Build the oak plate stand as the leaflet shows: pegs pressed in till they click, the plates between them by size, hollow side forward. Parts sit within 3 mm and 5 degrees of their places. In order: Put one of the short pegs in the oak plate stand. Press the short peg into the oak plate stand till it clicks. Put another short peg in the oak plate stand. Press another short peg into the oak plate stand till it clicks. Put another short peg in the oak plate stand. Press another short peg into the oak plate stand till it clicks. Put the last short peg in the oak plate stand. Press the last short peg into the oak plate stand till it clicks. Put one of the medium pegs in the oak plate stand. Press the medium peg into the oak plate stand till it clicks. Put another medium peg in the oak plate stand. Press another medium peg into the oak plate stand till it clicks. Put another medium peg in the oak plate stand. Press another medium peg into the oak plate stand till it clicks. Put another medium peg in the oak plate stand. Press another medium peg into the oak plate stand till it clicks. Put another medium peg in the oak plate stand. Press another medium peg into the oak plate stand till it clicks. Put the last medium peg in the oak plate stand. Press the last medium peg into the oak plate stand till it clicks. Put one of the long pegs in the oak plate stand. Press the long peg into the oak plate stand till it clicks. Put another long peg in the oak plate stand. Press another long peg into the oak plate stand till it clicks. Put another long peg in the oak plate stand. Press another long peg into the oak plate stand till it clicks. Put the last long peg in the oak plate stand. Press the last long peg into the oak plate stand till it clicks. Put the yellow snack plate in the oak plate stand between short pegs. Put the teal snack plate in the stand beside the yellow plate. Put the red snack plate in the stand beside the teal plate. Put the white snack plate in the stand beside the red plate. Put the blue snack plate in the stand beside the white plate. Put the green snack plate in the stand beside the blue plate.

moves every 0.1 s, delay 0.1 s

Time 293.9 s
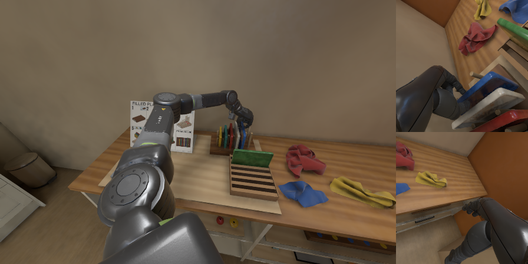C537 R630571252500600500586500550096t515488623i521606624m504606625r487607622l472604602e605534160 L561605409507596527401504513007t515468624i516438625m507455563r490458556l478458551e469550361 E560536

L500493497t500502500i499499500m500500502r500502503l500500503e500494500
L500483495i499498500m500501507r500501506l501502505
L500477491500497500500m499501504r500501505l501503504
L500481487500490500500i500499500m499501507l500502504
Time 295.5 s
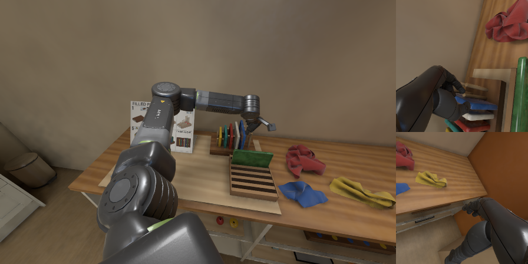C537 R630572252500600500586500550096t515488623i521606624m504606625r487607622l472604602e605534160 L563599386486596523423505436009t515470624i515436625m506457574r490460566l479461560e472541361 E560536

L501499479499478500500
L501499478499478500500
L501499478500478500500e528491496
L502500478500478500500
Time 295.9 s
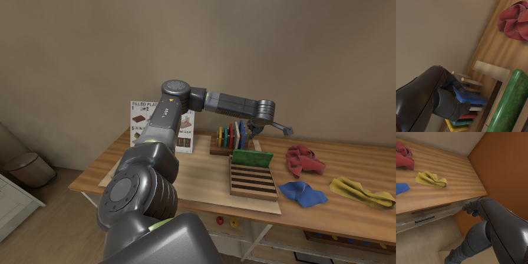C537 R630572252500600500586500550096t515488623i521606624m504606625r487607622l472604602e605534160 L563599378480596518445504417009t515470624i515436625m506457574r490460566l479461560e481539360 E560536

L502500480500478500500
L501501483499478500500
L500502485499479500500
L500505485500481500500
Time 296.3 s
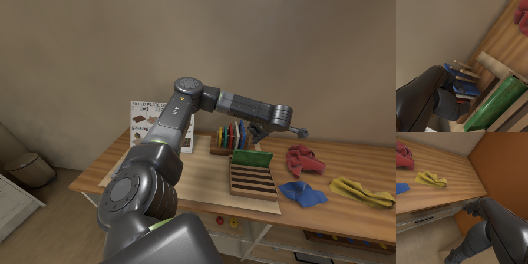C537 R630572252500600500586500550096t515488623i521606624m504606625r487607622l472604602e605534161 L563599372477597511471504404009t515470624i515436625m506457574r490460566l479461560e491538358 E560536

L500512486500486500500
L500520489
L500519493
L499511496500500500500
